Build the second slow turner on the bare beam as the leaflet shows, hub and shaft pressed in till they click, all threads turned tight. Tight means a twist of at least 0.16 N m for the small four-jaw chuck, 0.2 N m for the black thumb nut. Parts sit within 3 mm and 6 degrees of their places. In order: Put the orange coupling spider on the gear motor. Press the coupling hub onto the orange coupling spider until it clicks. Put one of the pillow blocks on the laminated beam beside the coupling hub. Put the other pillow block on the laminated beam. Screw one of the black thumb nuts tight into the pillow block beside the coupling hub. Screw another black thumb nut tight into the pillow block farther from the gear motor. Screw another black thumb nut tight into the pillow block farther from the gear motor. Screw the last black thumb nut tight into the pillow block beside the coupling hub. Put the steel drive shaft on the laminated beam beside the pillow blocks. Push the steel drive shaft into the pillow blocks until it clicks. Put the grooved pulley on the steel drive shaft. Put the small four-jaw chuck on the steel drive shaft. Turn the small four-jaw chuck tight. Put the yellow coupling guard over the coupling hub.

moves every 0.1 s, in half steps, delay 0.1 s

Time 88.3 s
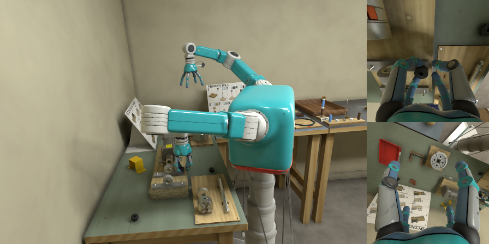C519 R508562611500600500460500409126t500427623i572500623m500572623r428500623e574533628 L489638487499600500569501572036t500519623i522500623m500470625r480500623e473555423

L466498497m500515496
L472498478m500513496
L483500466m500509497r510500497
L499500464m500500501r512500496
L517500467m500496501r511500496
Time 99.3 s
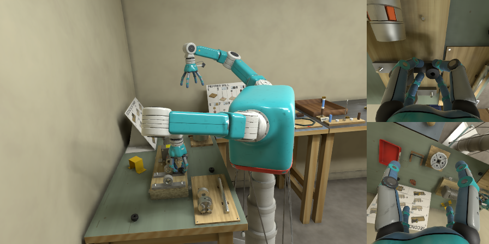C519 R508562611500600500460500409126t500427623i572500623m500572623r428500623e574533628 L483639486500600500569500572027t500522623i520500623m500481623r471500625e473556421

L521500468r509500497
L536500473t500492498m500498501r503500499
L537500493t500490498r499500501
L535500519t500492498
L525500536t500497499i490500497r498500501e486496547
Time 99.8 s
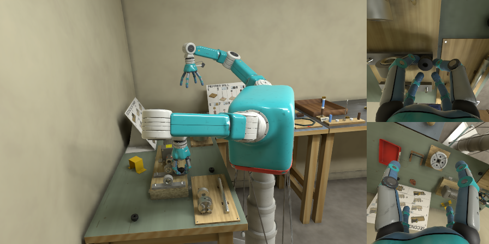C519 R507562611500600500460500409126t500427623i572500623m500572623r428500623e574533628 L488639482499600501569500572029t500521623i531500625m500479623r480500623e475556416

L503498538t500501500i487500496e488498545
L479496530t500503501i490500497
L464498519i497500499m500510497
L466498499t500501500i501500501m500513496
L472496478i503500501m500510496
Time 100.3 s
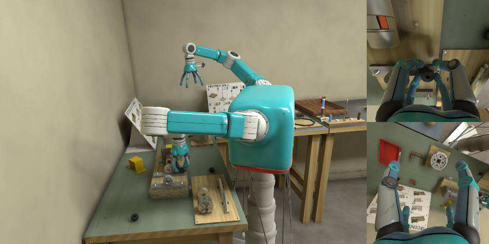C519 R508562611500600500460500409126t500427623i572500623m500572623r428500623e574533628 L485639489500600500569500572033t500522623i519500622m500475624r473500625e472556424

L481498462m500507498r508500498
L499500462m500500501r511500496
L521500468m500497501r509500497
L538500473t500492498r504500498
L541500489t500490497r499500500
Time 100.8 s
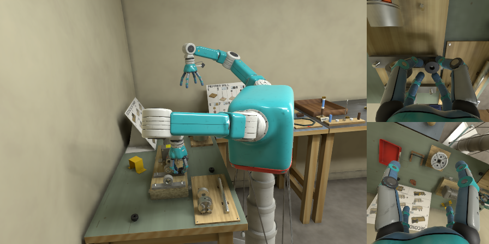C519 R507562612500600500460500409126t500427623i572500623m500572623r428500623e574533628 L484639483500600501569500572035t500529625i522500623m500481623r480500622e475556416

L535500519t500492497i496500499r498500501
L523500536t500497499i490500497r498500501
L503496540t500501501i487500497e488498545
L481494531i489500497
L464496519t500502501i496500499m500509498
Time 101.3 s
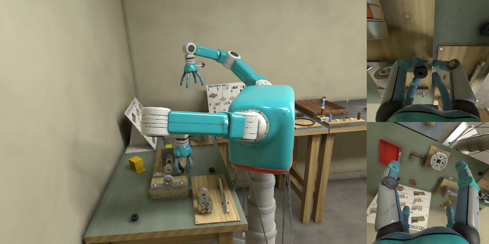C519 R508562610500600500460500409126t500427623i572500623m500572623r428500623e574533628 L489639487500600499569501572038t500520623i521500623m500468625r479500623e473556423

L466498499i501500500m500513497
L472498478i503500501m500510498
L483498462m500503499r509500498
L499498462m500499501r511500498
L521500468r509500498
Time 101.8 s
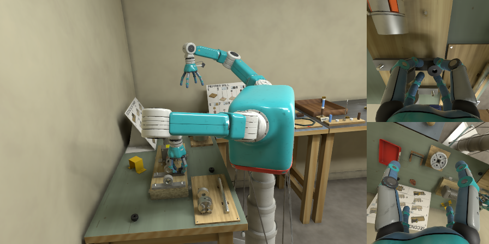C519 R508562611500600500460500409126t500427623i572500623m500572623r428500623e574533628 L482639485500600501569499572033t500527625i521500623m500481622r476500624e474556419

L538502473t500492497r503500499
L539500491t500489497m500499500r499500500
L535498519t500492497
L525498538i490500498
L505498541t500501501i487500497e488496547
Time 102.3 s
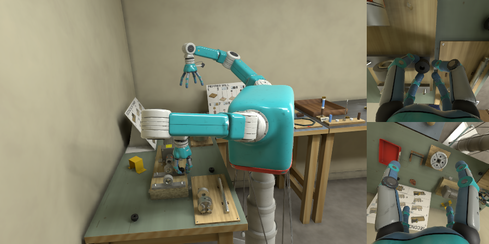C519 R507562611500600500460500409126t500427623i572500623m500572623r428500623e574533628 L488639483499600501569500572027t500520622i532500625m500479623r480500623e474556418

L479496530t500503501i489500497r499500500e494496528
L462496519i497500499m500510497
L474498500500492498500i501500500m500513496
L496498478502478500500i503500501m500510497
L507498470502468502500m500507497r507500498
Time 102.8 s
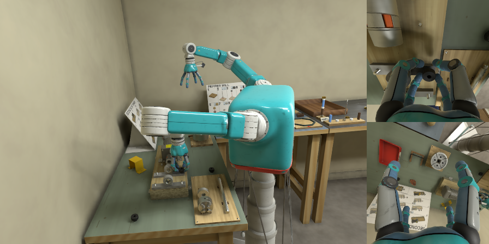C519 R508562611500600500460500409126t500427623i572500623m500572623r428500623e574533628 L485639489500600500567500574031t500522623i519500623m500477623r472500624e473556423

L508498483500466500500m500505498r507500498
L504498496498474500500m500501500r502500499
Lm500499501r500500501
Lm500498501r499500501
Lm500498501
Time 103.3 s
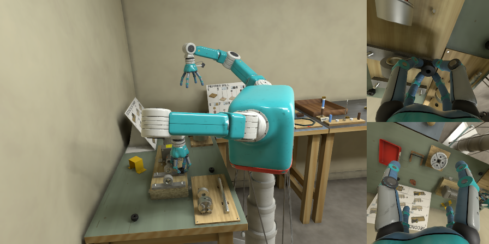C519 R508562611500600500460500409126t500427623i572500623m500572623r428500623e574533628 L485639485500600500549500587028t500522623i521500623m500481622r478500623e473556419

Lm500498501
Lt500496501i495500500m500504501r506500500
L502496500t500496500
Lt500495500i494500500m500505500r506500500
Lt500494497i492500496m500508496r508500496
Lt500484492i478500487m500522487r522500487
Lt500476485i467500476m500533476r533500476
